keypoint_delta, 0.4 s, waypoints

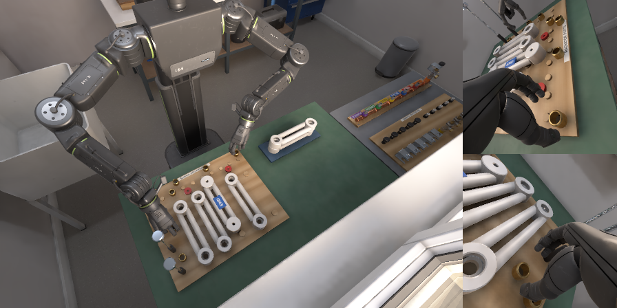R -198 797 218, 0 100 0, 66 0 -75, 49, tips 12 8 104, 20 70 105, 5 70 105, -8 34 56, -17 32 50. L 38 795 551, -1 100 0, 47 0 88, 50, tips 13 -8 105, 20 -70 105, 6 -70 105, -8 -34 55, -18 -33 50. Base. Camera 1642, 2 84 54, 100 -2 0

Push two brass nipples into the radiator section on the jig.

R502538497508499489491500511t500506500i500492500m500492500r500500500l500500500 L501539497494499489506500512t500494500i500508500m500508500r500500500l500500500 B500500500
